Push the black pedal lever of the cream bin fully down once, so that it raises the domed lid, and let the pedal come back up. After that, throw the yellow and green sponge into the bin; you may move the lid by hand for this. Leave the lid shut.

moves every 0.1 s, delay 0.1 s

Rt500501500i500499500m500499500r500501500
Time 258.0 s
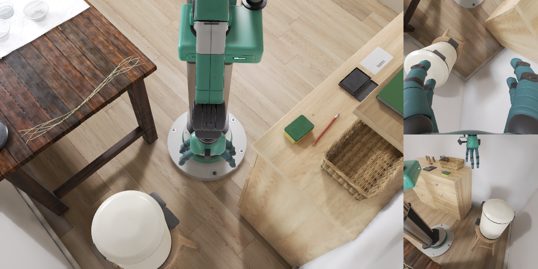C564 R503748351500600500600500496126t518426647i518574647m482574647r482426647e505641413

R499503501499502500500t500512500i500488500m500488500r500512500
R497509503499505500500
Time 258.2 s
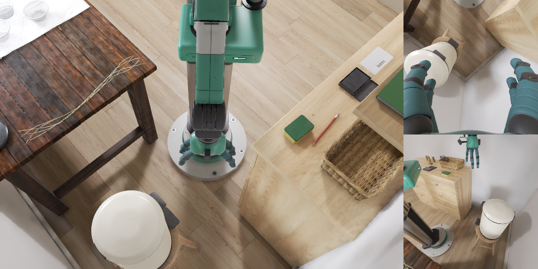C564 R503748351500600500600500496126t518427647i518572647m482572647r482428647e505641413

R494517507498509500500t500510499i500490499m500490499r500510499
R491525510496514500500t500506499i500490499m500490499r500510499
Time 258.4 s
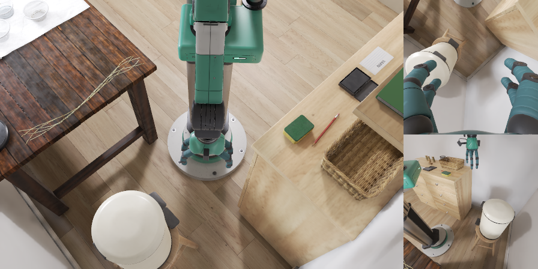C564 R502750352500600499600500492109t518438647i518562647m482562647r482438647e504641413

R489531512495517500500t500505500i500489500m500489500r500511500
R488534513495518499500t500505500i500488500m500488500r500512500
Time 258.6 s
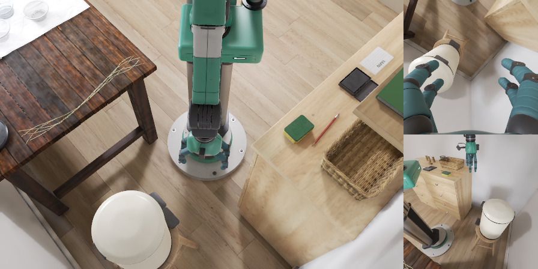C564 R500755354500600496598500481099t518442646i518556646m482556646r482444646e503641413

R488535513494519499500t500507500i500488500m500488500r500512500
R488534513494519499500t500508500i500488500m500488500r500512500
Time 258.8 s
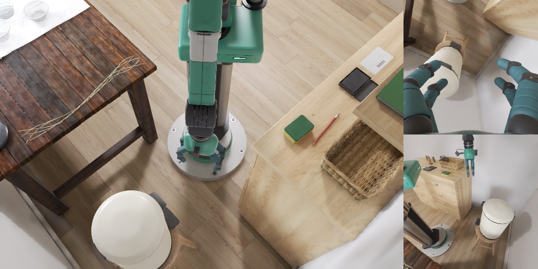C564 R498763357500600492595498469088t518445646i518549647m482549647r482451647e502643411

R488534513494519499500t500509500i500488500m500488500r500512500
R488535512495519499500t500509500i500488500m500488500r500512500
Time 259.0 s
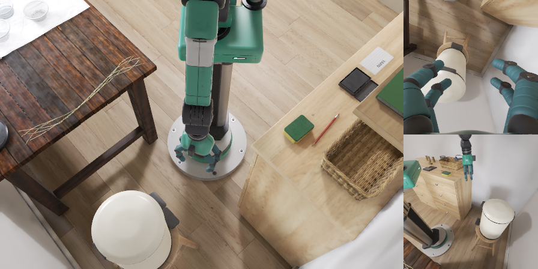C564 R496769359499599488590496457076t518450646i518542647m482542647r482458647e500644410

R488535510495519499500t500509500i500488500m500488500r500512500
R488535508494519498500t500509500i500488500m500488500r500512500
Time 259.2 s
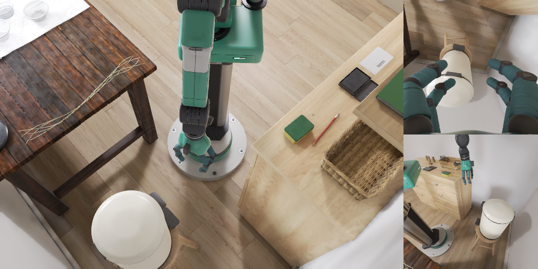C564 R493777361498599485583493445062t518456646i518534647m482534647r482466647e498647407

R487535507494519498500t500512500i500488500m500488500r500512500
R487535506494519498500t500512500i500488500m500488500r500512500
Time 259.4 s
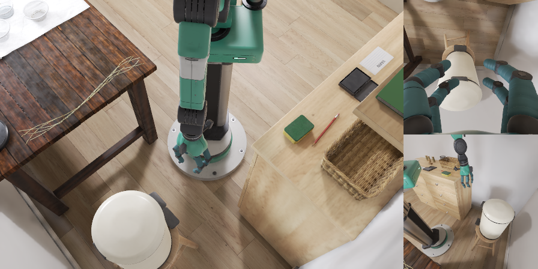C564 R491784363498598481575489435049t518462647i518527647m482527647r482473647e497651403

R488536505494519498500t500512500i500489500m500489500r500511500
R488536504494519497500t500512500i500495500m500495500r500505500
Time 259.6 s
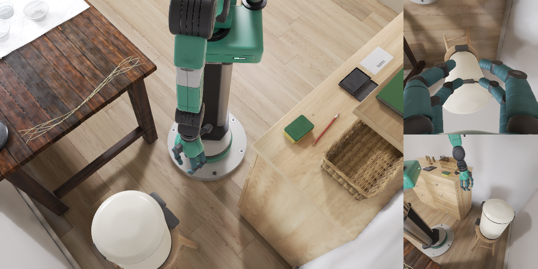C564 R488791364496597478565486426034t518471647i518520647m482520647r482480647e494655399

R488536503494519497500t500512500i500496500m500496500r500504500
R488537502493519497500t500503499i500493498m500493498r500507498
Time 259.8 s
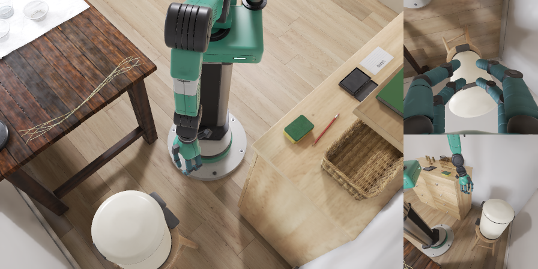C564 R485798364495597474555481418022t518478647i518516647m482516647r482484647e492661394

R488537501493518497500t500512495i500478491m500478491r500522491
R488537500493518496500t500505499i500494498m500494498r500506498
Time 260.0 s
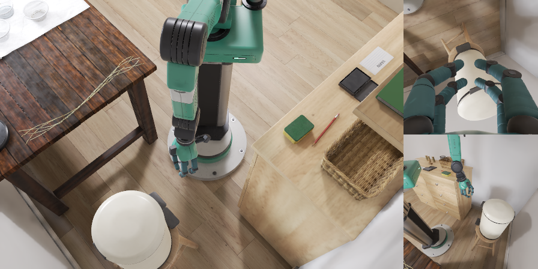C564 R483806365494595471543476413014t518482646i518512646m482512646r482488646e489669390

R487537498493518496500t500512496i500488494m500488494r500512494
R487538498493518496500t500497502i500507503m500503501r500497501
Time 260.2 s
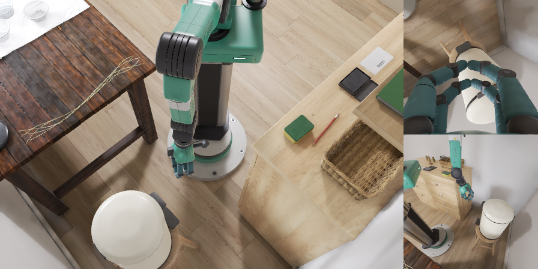C564 R480813364493594467530471409000t518488644i518503642m482507644r482493644e486676386

R488538498493518496500t500496502i500511504m500508503r500492503
R488538497493519495500
